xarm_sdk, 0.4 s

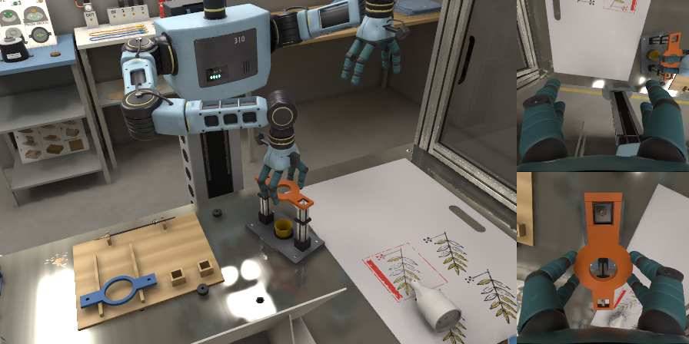R 498 -50 164, 0 2 -100, -21 98 2, 66, tips 19 -40 131, 19 42 131, -19 42 131, -19 -41 131. L 482 216 406, 0 0 -100, 0 -100 0, 112, tips 19 66 131, 19 -66 131, -19 -66 131, -19 66 131. Base. Camera 1202 -488 794, -73 38 -57, 49 87 -4
right.set_servo_cartesian([498.2, -49.6, 164.1, 179.1, 0.3, -168.0])
right.set_gripper_position(505)
right.move_thumb(19.4, -40.5, 130.6)
right.move_index(18.6, 42.1, 131.0)
right.move_middle(-18.6, 42.1, 131.1)
right.move_ring(-18.6, -40.8, 131.3)
left.set_servo_cartesian([481.5, 215.7, 406.2, 180.0, 0.1, 0.0])
left.set_gripper_position(850)
left.move_thumb(18.6, 66.1, 131.0)
left.move_index(18.6, -66.1, 131.0)
left.move_middle(-18.6, -66.1, 131.0)
left.move_ring(-18.6, 66.1, 131.0)
base.move(0.0, 0.0, 0.0)

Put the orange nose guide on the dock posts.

right.set_servo_cartesian([498.4, -49.7, 152.8, 179.0, 0.6, -168.0])
right.set_gripper_position(389)
right.move_thumb(18.5, -17.7, 127.1)
right.move_index(20.6, 6.1, 123.0)
right.move_middle(-16.6, 6.1, 123.1)
right.move_ring(-16.6, -4.8, 123.3)
left.set_servo_cartesian([481.3, 215.6, 406.2, 180.0, 0.2, 0.0])
base.move(0.1, 0.0, 0.0)
